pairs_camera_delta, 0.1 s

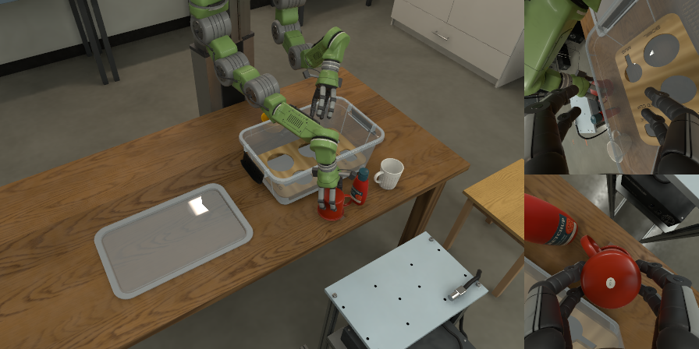R 237 82 1449, 20 72 66, -34 69 -64, 66, tips 19 -42 146, 18 40 146, -18 39 146, -18 -41 146. L 202 -209 1477, -20 98 9, -9 -11 99, 94, tips 18 55 147, 18 -55 147, -18 -56 147, -18 55 146. Base. Camera 1939, 0 -69 -72

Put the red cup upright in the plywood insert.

R: position x=+0 y=-4 z=-4 rotation rx=+0.1 ry=+0.0 rz=+0.0 grip=-14 thumb thumb_x=+0 thumb_y=+16 thumb_z=-3 index index_x=+0 index_y=-25 index_z=-6 middle middle_x=+0 middle_y=-23 middle_z=-4 ring ring_x=+0 ring_y=+24 ring_z=-5 | L: thumb thumb_x=+0 thumb_y=+0 thumb_z=+0 index index_x=+0 index_y=+0 index_z=+0 middle middle_x=+0 middle_y=+0 middle_z=+0 ring ring_x=+0 ring_y=+0 ring_z=+0
